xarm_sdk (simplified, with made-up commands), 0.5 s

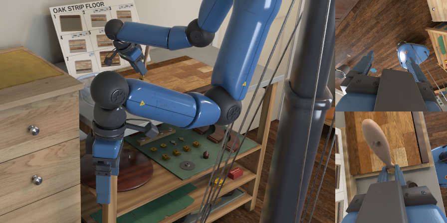R 419 -433 916, -40 -41 -82, -72 70 1, 22. L 383 457 1008, 0 0 -100, 0 -100 0, 94. Base. Camera 232 1308 1626, 4 -89 -45, -99 -7 7
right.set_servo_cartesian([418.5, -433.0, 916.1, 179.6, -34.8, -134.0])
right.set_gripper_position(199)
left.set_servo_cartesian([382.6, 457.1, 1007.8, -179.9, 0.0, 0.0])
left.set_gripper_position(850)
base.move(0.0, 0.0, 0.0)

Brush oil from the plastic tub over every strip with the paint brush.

right.set_servo_cartesian([325.7, -526.8, 917.3, 179.9, -39.8, -134.2])
right.set_gripper_position(0)
left.set_servo_cartesian([380.9, 457.1, 1008.5, -179.9, -0.1, 0.0])
base.move(-0.2, 0.1, 0.0)
